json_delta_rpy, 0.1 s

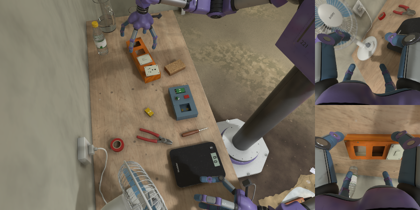R 627 -610 104, 21 1 -98, 68 72 15, 175, tips 0 -97 179, 98 0 179, 0 97 179, -97 0 179. L 709 278 131, 77 -57 -27, -60 -80 -1, 137, tips 0 79 179, 78 0 179, 0 -78 179, -78 0 179. Camera 884 283 947, -20 -46 -86, -92 39 0

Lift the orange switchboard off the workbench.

{"right": {"position": {"x": 0.4, "y": 0.9, "z": -8.9}}}
